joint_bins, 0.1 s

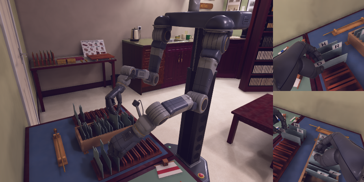R joints -14 20 -12 89 5 -61 35, 541 37 149, 7 44 -89, 100 -1 7, 0, tips 15 40 124, 24 53 125, 6 54 125, -10 42 56, -22 41 51. L joints 19 33 -5 65 32 -63 -14, 628 247 100, 5 -35 -94, -100 1 -5, 14, tips 15 -32 124, 24 -62 125, 6 -61 125, -10 -40 66, -22 -39 59. Torso joints 632. Base. Camera 844 758 600, -47 -79 -39, -86 50 1

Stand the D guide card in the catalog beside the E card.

128 128 128 128 128 128 128 0 128 128 128 128 128 128 128 128 128 128 128 128 128 128 128 128 128 128 128 128 128 128 38 128 128 128 128 128 128 128 128 128 128 128 128 128 128 128 128 128 128 128
